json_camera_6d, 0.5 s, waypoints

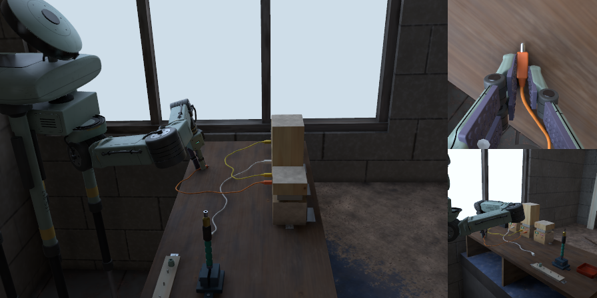R -88 60 1697, 26 81 52, 56 31 -77, 12. Base. Camera 768, -5 -91 -41
{"arm": {"position": [-0.088, 0.060, 1.697], "rotation": [0.786, -0.489, 0.378, 0.562, 0.312, -0.766], "gripper": 0.012}, "base": [0.000, 0.000, 0.000]}

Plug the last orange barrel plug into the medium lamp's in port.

{"arm": {"position": [-0.075, 0.028, 1.683], "rotation": [0.849, -0.450, 0.276, 0.449, 0.342, -0.825], "gripper": 0.000}, "base": [0.000, 0.000, 0.000]}
